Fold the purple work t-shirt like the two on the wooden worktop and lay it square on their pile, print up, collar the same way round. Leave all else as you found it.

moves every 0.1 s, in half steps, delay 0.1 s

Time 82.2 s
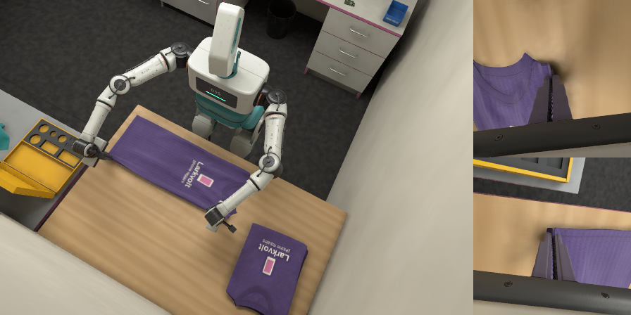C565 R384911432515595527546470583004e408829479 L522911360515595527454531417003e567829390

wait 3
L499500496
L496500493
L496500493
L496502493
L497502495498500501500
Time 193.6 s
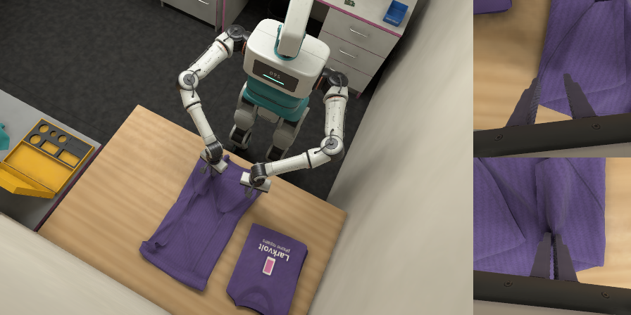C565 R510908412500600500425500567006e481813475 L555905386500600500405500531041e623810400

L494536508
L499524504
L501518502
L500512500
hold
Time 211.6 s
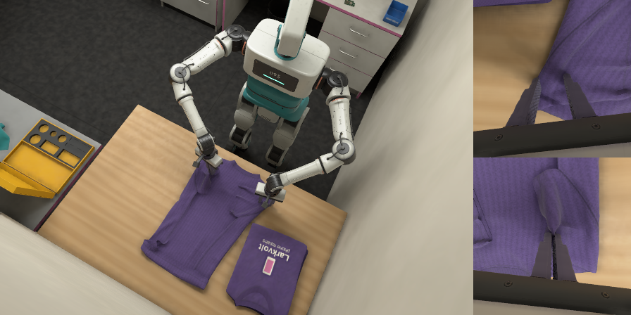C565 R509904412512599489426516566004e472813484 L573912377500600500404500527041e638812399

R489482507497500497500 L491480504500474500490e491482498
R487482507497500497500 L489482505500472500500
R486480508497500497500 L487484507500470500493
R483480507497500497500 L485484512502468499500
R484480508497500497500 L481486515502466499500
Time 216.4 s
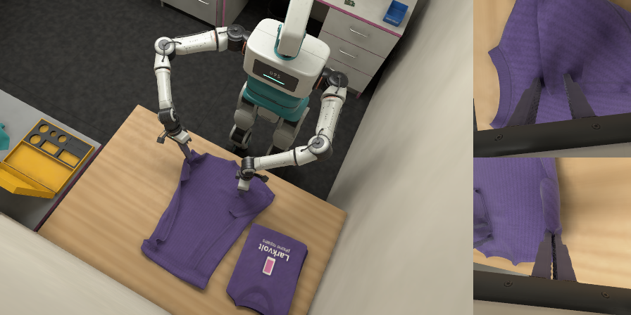C565 R482891425531591472432542560004e455812517 L546913395499600498477498403040e614812403

hold
hold
L502502499500500500496
L501502498
L499502496502500499496
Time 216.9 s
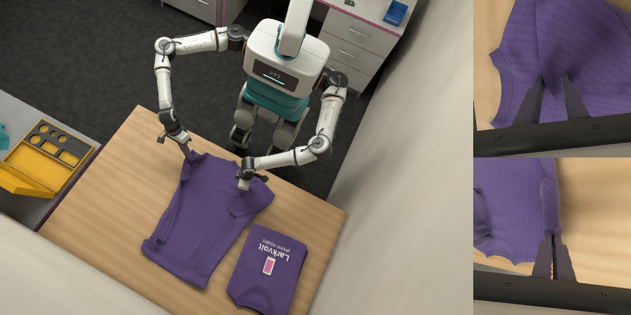C565 R482891425531591472432542560004e455812517 L546913395499600498477497403032e614812403

L498502494
L499502496500500500496
L501502496
L501502496500500500496
L498502494
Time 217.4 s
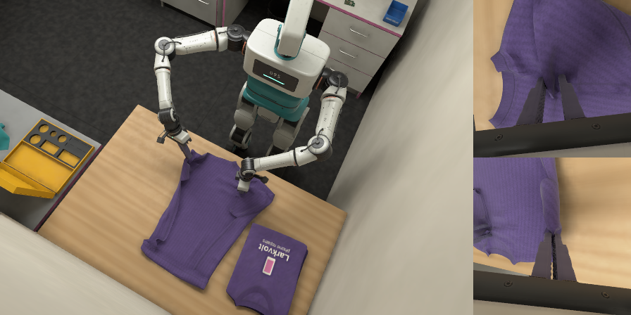C565 R482891425531591472432542560004e455812517 L546913394499600498477498403024e614812403

L498504494500500500496
L498502494
L501502496500500500495
L501502496
L498502494500500500496
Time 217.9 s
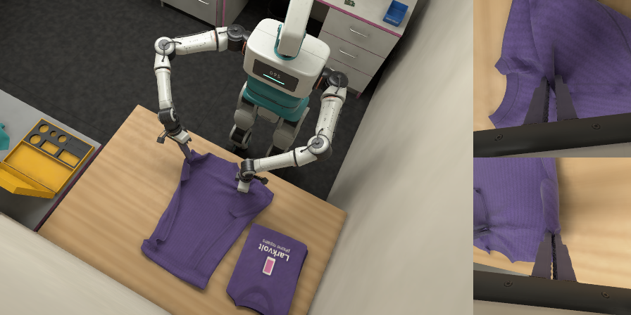C565 R482891425531591472432542560004e455812517 L546913392499600498477498403011e613812403

L498502492
L498502494
L500502494
L500502494
hold
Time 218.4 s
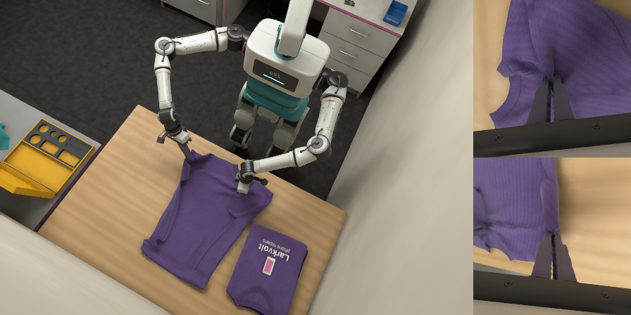C565 R482891425531591472432542560004e455812517 L545913391499600498476498403006e613813403

L499502498
hold
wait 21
L500504500498500501508
L500504500498500501514
L501504502
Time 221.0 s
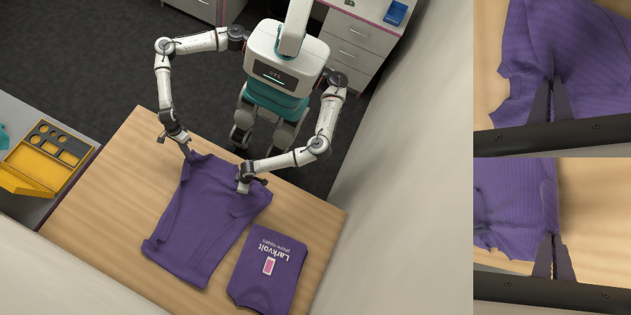C565 R482891425531591472432542560004e455812517 L545913391499600497476497403006e613813403

L501504504498500499520
L502504506
L502502508500500500506e500492500
L502502508
L502502508502500499506
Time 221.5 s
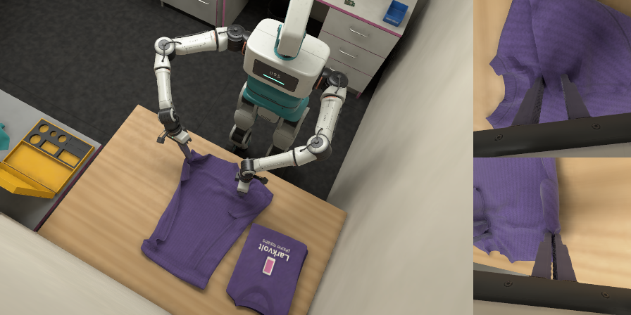C565 R482891425531591472432542560004e455812517 L546913392499600496477496403032e613811403

L503502510
L503502510500500500504
L502502508
L502504508
L502504508
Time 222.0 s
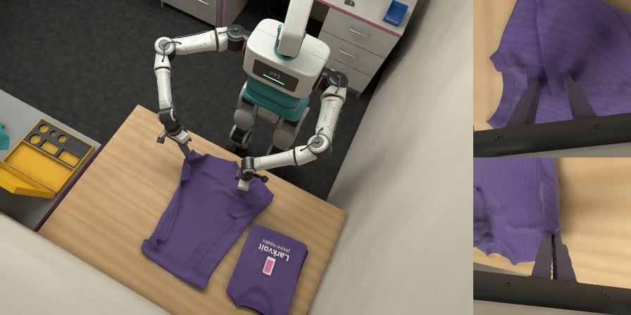C565 R482891425531591472432542560004e455812517 L546913394499600496477496403042e613811403

L502502508
L504502507
hold
hold
hold
L500502500502500499500
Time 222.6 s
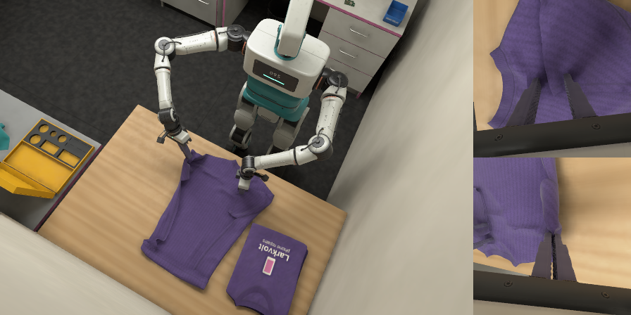C565 R482891425531591472432542560004e455812517 L547913395499600496477496403042e614811403

L500500500510500497500
L501498502517500495500
L501500502514500496500
hold
hold
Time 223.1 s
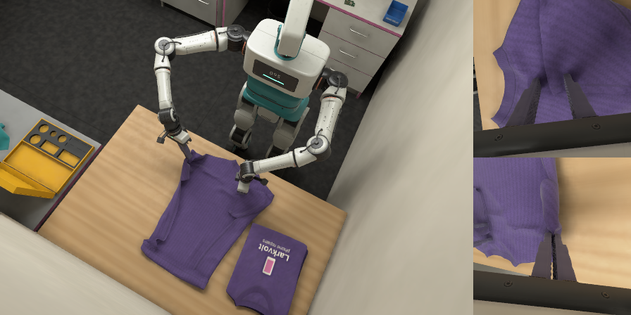C565 R482891425531591472432542560004e455812517 L547912395501600505477505403042e613813403

L500502500500500500496
hold
L500502500500500500491
L500502500502500499500
L499502498502500499494
L499502496502500499500
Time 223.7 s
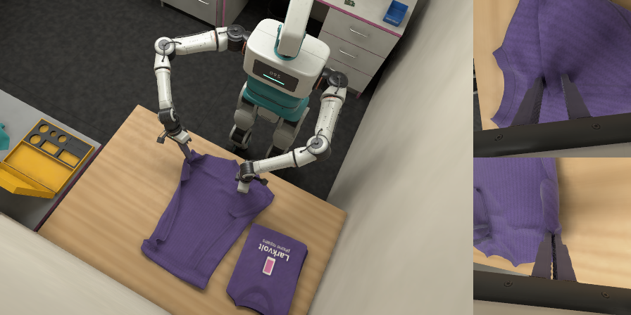C565 R482891425531591472432542560004e455812517 L547912395501600505477505403033e613813403

L498502494502500499495
L498502492502500499500
L498500494502500499496
L498502494502500499500
L498502494504500499494
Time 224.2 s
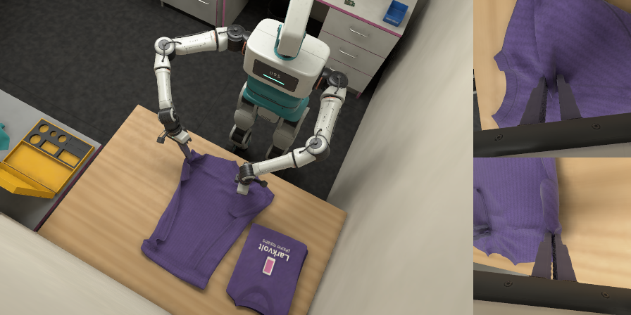C565 R482891425531591472432542560004e455812517 L546912394502600507477507403018e612814403

L498500492504500499500
L498502492504500499496
L498502492506500498500
L498502494506500498495
L498502492506500498500
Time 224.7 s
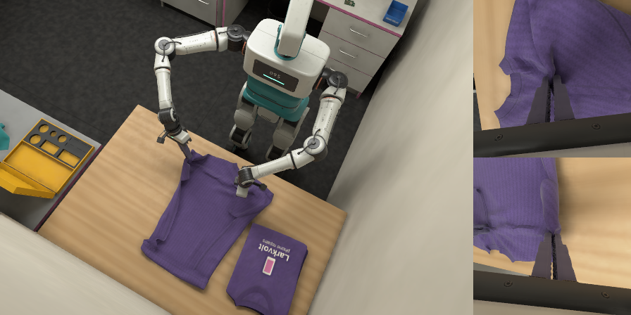C565 R482891425531591472432542560004e455812517 L546912392503599512477513404004e610817404

L498502492506500498500
L498502494
hold
hold
L501504498494500502510
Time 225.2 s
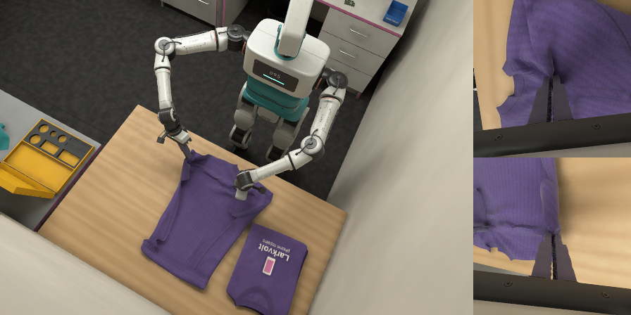C565 R482891425531591472432542560004e455812517 L545912391504599515477516404004e608818405

L502504499490500503516
L502504501490500503500
L501504504492500502522
L502504506494500502500
L503504503494498502507
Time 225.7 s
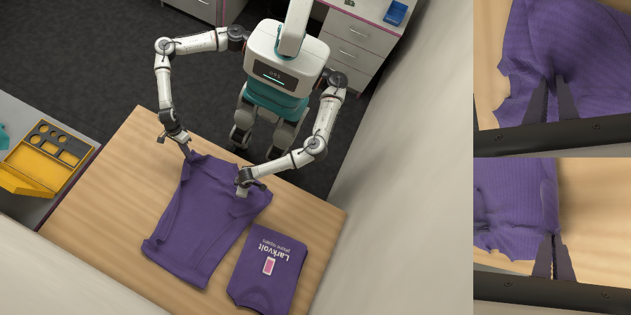C565 R482891425532591472432542560004e455812517 L545912391502600509476509403025e611815404

L503504505
L503504505498500501506
L504502507498500501500
L504504507498500501500
L502504508498500501500
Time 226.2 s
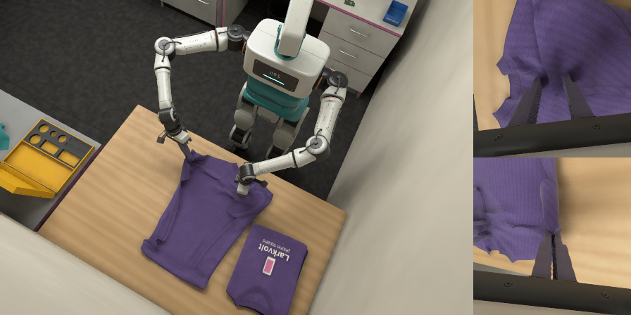C565 R482891425532591472432542560004e455812517 L546912393501600505477505403038e612814403

L502502508
L502502508
L502502508499500498500
hold
L503502503500500500500
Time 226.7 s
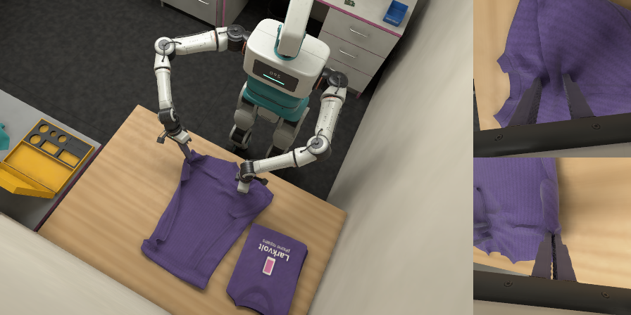C565 R482891425531591472432542560004e455812517 L546912394501600503477503403038e613813403

L502502501
hold
L500502500500500500503
L500502500504500499500
L500500500510500497500
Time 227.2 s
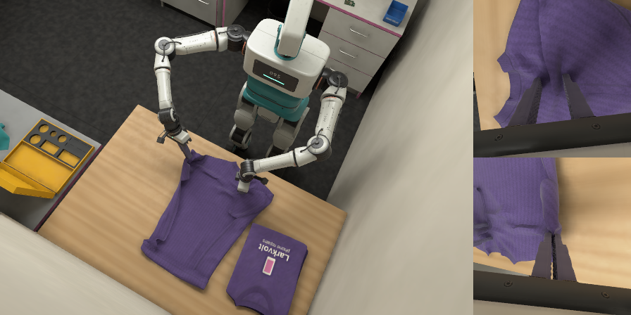C565 R482891425531591472432542560004e455812517 L546913395501600503477503403038e613813403

L500498500514500496500
hold
hold
hold
L500502500500500500495
hold
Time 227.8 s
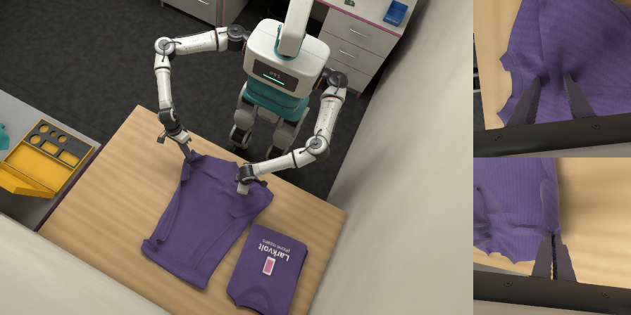C565 R482891425531591472432542560004e455812517 L546912395502600510477510403041e612814403

hold
hold
hold
hold
L500502500502500499495
L499502498
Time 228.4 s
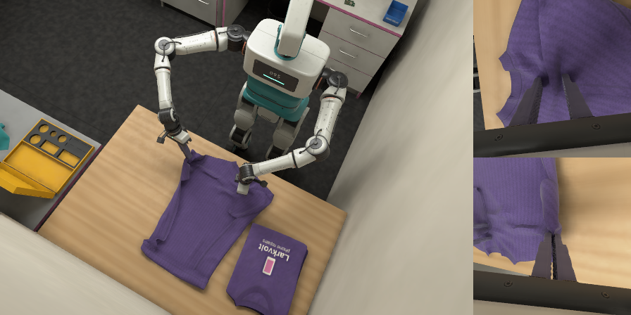C565 R482891425531591472432542560004e455812517 L546912395502600509477510403036e612814403

L499502496502500499495
L498502494504500499500
L498500494504500499496
L498500494504500499500
L498500494504500499500
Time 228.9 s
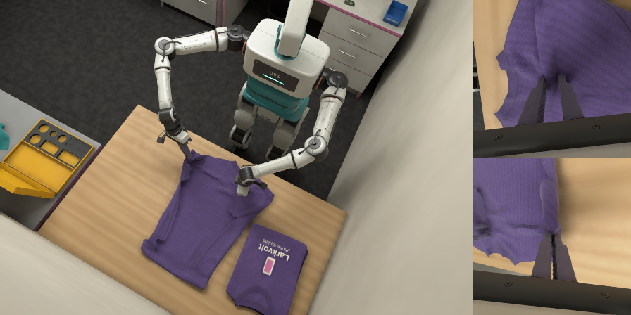C565 R482891425531591472432542560004e455812517 L546912394503599512477513404022e611816404

L498500494504500499500
L499500496504500499500
hold
hold
hold
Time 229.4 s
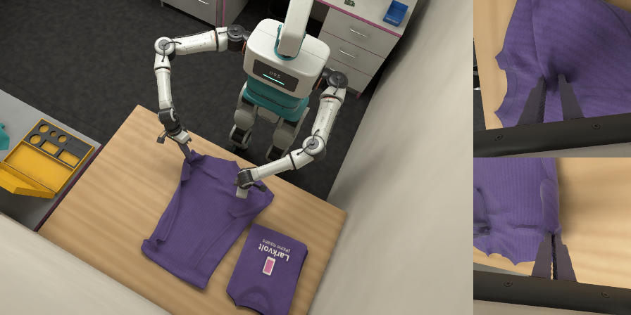C565 R482891425531591472432542560004e455812517 L546912393504599515477516404022e610817405

L499500498500500500494
L499498496500500500490
L499498496
L499498496500500500495
L498500494
L498500494500500500495
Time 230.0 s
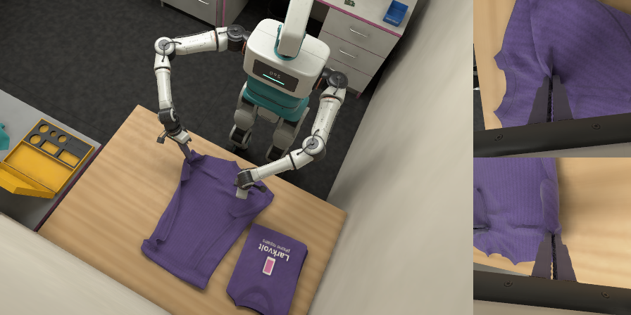C565 R482891425531591472432542560004e455812517 L546911392504599515477516404004e609817405

L499500496
L499500496
L499500496
L499500496
hold
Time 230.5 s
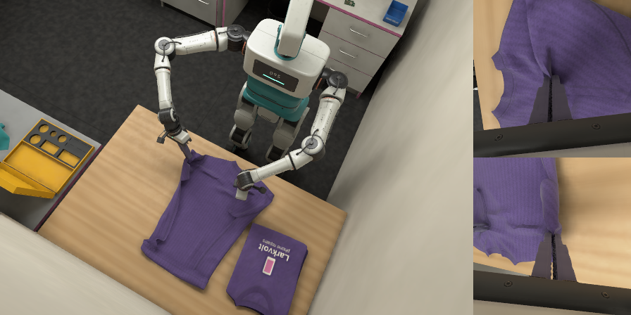C565 R482891425531591472432542560004e455812517 L546911390504599515477516404002e609817405

hold
hold
L498494501498500501500
L496486501496500501500
L494480502494498502500
L492476502492498502500
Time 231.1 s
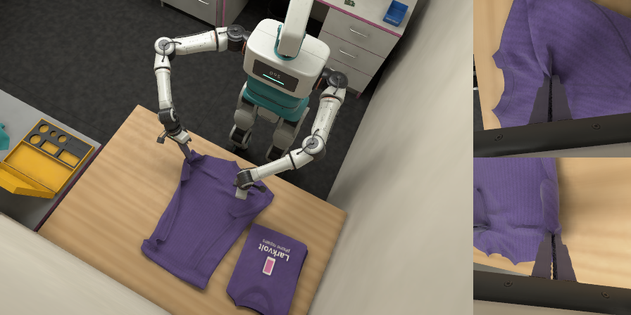C565 R482891425532591472432542560004e455812517 L545909391503599513478513403002e609815404

L494484502494498502500
hold
hold
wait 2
L492496502498498501500
L483490505498494499500
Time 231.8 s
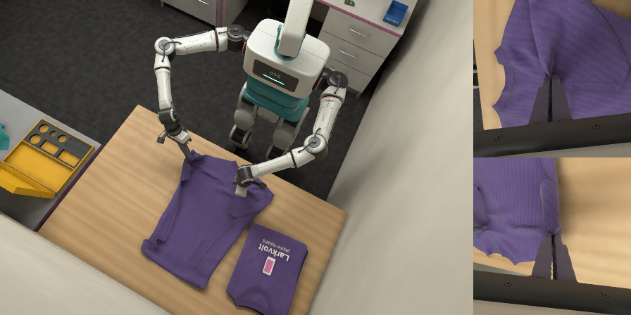C565 R482891425531591472432542560004e455812517 L544907391502599510479510403002e610813404

L474488505496492499500
L470488506496492501500
L466488505494490502500
L461492508494490502500
L459498509494490502500
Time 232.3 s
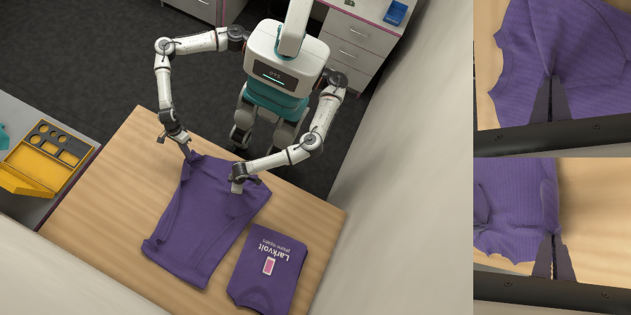C565 R482891425531591472432542560004e455812517 L536903392501600506487506401002e603812407

L459502509494490502500
L459506509494492502500
L461510510496492501500
L465512509496494501500
L469514508496494501500
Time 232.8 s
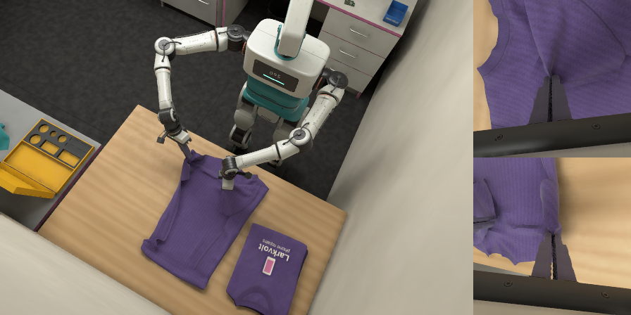C565 R482891425531591472432542560004e455812517 L526905395501600502494502400002e595814412

L475514507496496501500
L479512506496498501500
L488506503
hold
L500500500
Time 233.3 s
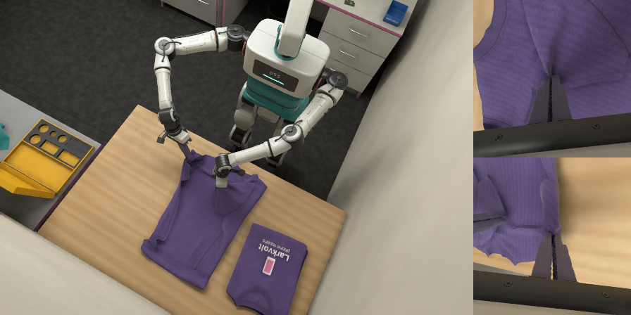C565 R482891425531591472432542560004e455812517 L520908396500600500497500400002e588817417

hold
hold
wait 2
L493504506
L485510514
L482512517
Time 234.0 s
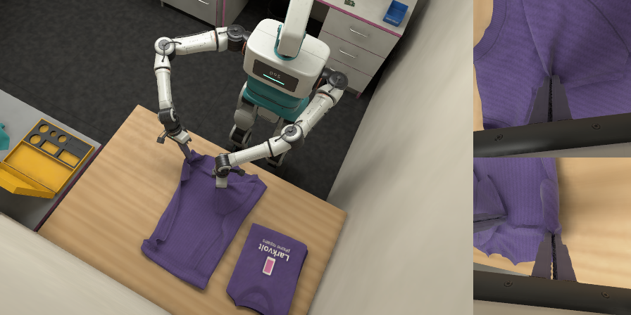C565 R482891425531591472432542560004e455812517 L519908397500600500497500400002e587818418

L485512514500498500500
L490508509
L495504503
hold
hold
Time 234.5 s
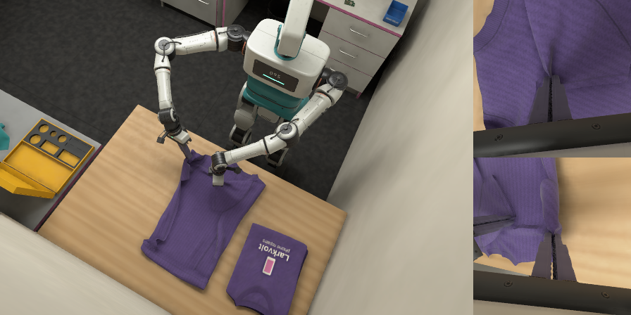C565 R482891425531591472432542560004e455812517 L516910400500600500498500400002e584820421

hold
L501500502500500500511
L501500504500500500524
L499498504
L500498506500500500532
L501496512
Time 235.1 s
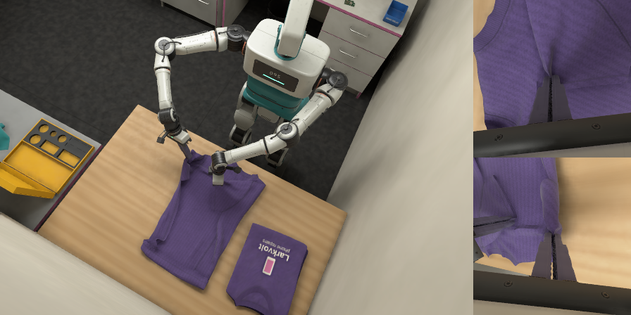C565 R482891425531591472432542560004e455812517 L516910401500600500497500400006e585819420

L501494512
L501486510
L500480508
L501484504
hold
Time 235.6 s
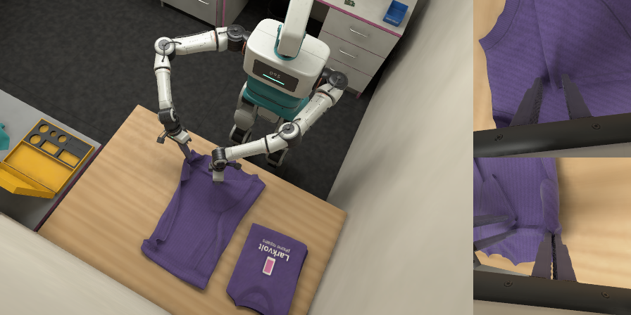C565 R482891425532591472432542560004e455812517 L516907404500600500497500400034e586816419

hold
hold
hold
L511484495500504500500e510478489
L524468490500506500500
L535458483500508500500
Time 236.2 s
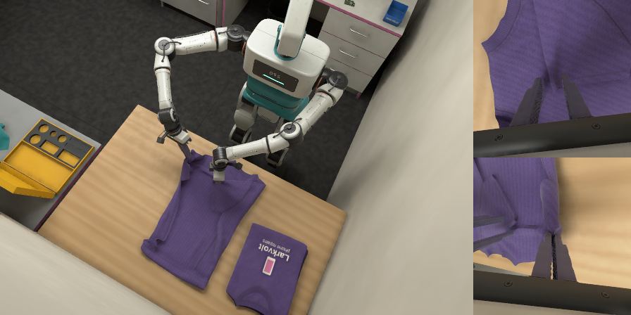C565 R482891425532591472432542560004e455812517 L518903402500600500495500400034e589812416

L542456481500510500500
L553460474502512499500
L564468469502514499500
L573472464500514500500
L582476460499514498500
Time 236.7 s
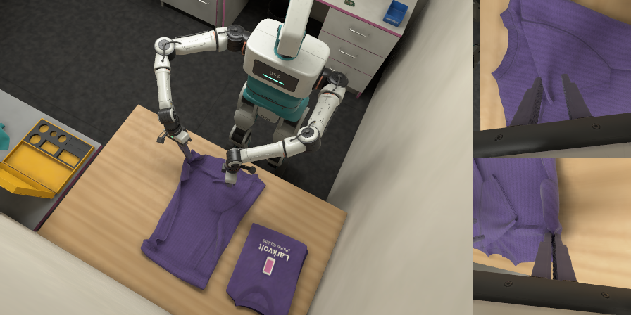C565 R482891425532591472432542560004e455812517 L534893395499600499483499401034e606803406

L590480458501516498500
L594486455502518499500
L593492453502518499500
L589494452499518498500
L581498456499518498500
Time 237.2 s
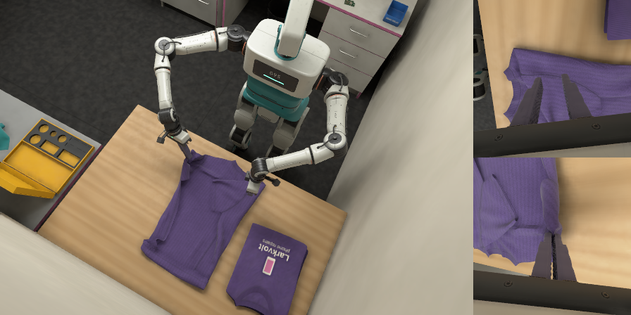C565 R482891425532591472432542560004e455812517 L557890383499600500469500405034e625799401

L576500459499516498500
L569500463499514498500e554496500
L560500468502514499500e546496502
L549500473502512499500
L540500477499508498500
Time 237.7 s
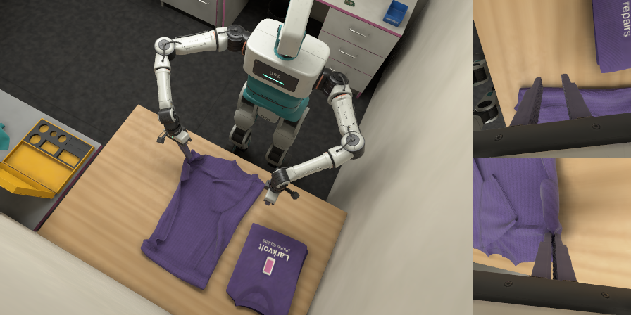C565 R482891425532591472432542560004e455812517 L576889373499600500455500411034e642799400

L522500488
L507500496500502500500
L500500500
hold
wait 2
R511498493501502502500
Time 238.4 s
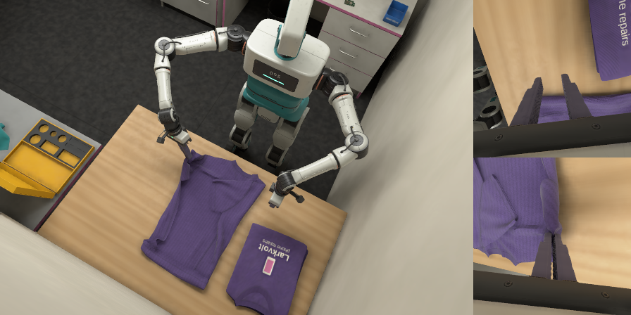C565 R482891425531591472432542560004e455812517 L580889371500600500452500412034e646799400

R523494484502504501500
R531492475507506502500
R534494472507508504500e512482458
R539496469509510504500
R543494466509510504500
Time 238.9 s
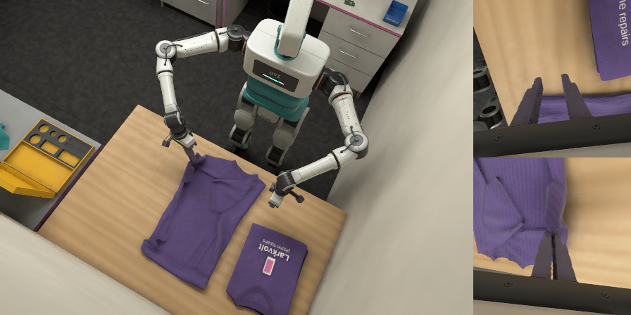C565 R489889420528593475435537566004e458809507 L580890371500600500452500412034e645799400

R546496461510512506500
R548498456510514508500
R552504455512516507500
R552510453512518507500
R549518452512520507500
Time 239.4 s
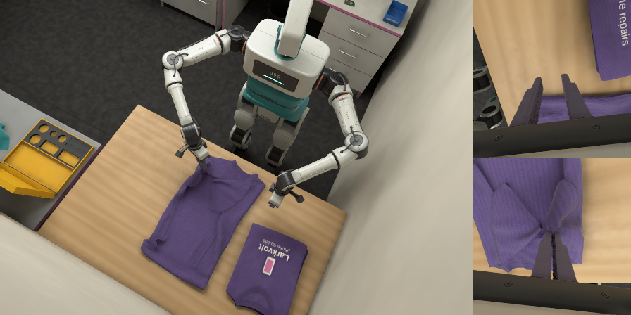C565 R501889410520596482441527576004e466807492 L580889371500600500452500412034e645799400

R549522450512520507500
R547526452513520509500
R542528456511518510500
R537530461509516510500
R532532465509516510500
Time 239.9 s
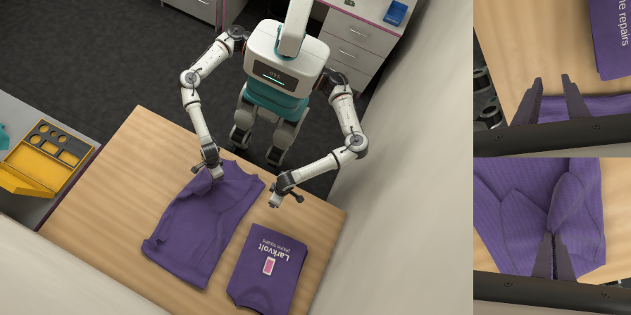C565 R515896395509599492456511589004e489811469 L580889371500600500452500412034e645799400

R529532470509514510500
R524530473508512508500
R519526478506510507500
R514522484504506507500
R508512490
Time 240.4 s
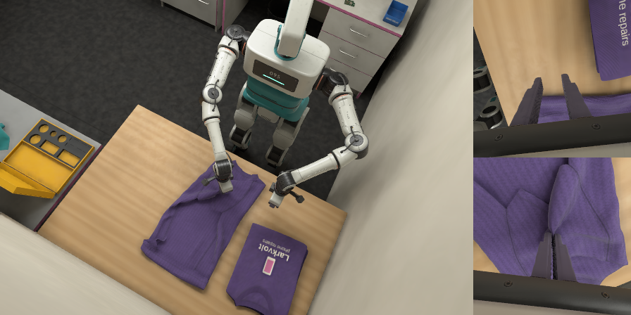C565 R522904388501600500466501594004e511819460 L580889371500600500452500412034e645799400

hold
hold
R498500501500502500500
R500500500
hold
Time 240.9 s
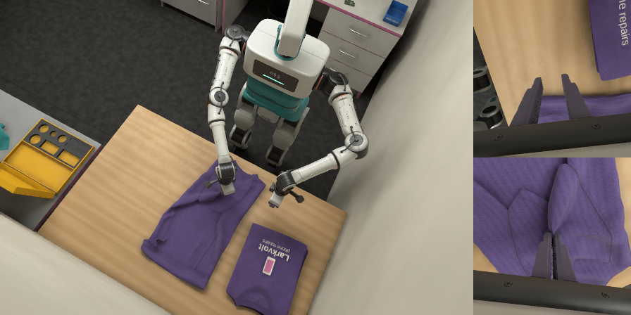C565 R523905388500600500467500594004e512820460 L580889371500600500452500412034e645799400

hold
hold
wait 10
R510502497500498500500
R519506495500496500500
R527510493500494500500
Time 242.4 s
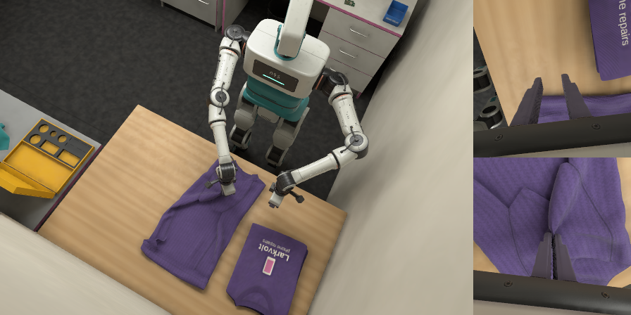C565 R525906387500600500466500594004e515820459 L580889371500600500452500412034e646799400

R529510492500492500500
R521506494500494500500
R510504497500496500500
hold
hold
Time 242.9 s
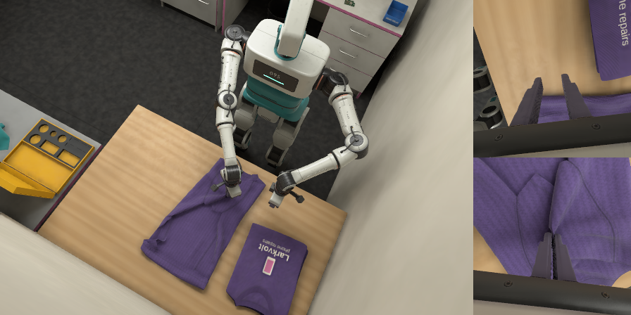C565 R529907386500600500461500592004e521823459 L580889371500600500452500412034e646799400

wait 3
R505502497491500496500
R511504495483498490500
R512504499482496486500
R518504497482496486500
R520504497485498490500
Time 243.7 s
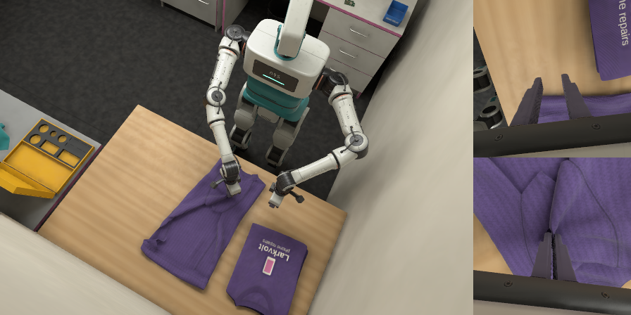C565 R531908385506599490460511591004e508820461 L580889371500600500452500412034e646799400

R516504498487500491500
R510502499492500494500
hold
hold
hold
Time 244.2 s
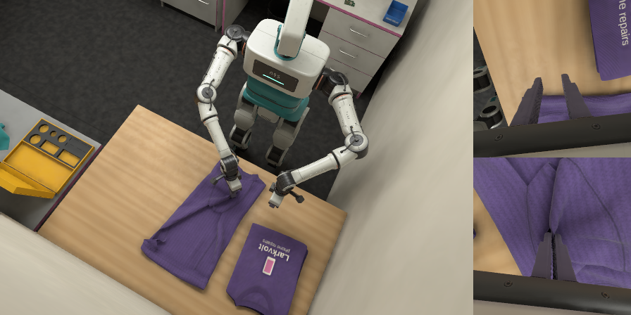C565 R535909385512597481460523589004e500820464 L580889371500600500452500412034e646799400

hold
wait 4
R500504500503500503500
R500508500505500505510
R502508499507500504500
R499504498507500504522
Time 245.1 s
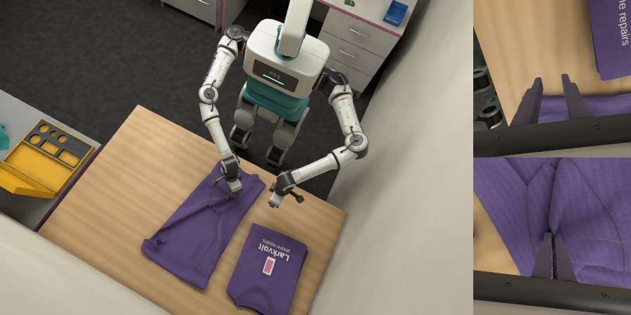C565 R534910385510598483460520590004e502820463 L580889371500600500452500412034e645799400

R503502495507500504500
R504500493505500503512
R506498490
R503498489
R505498488498500501500
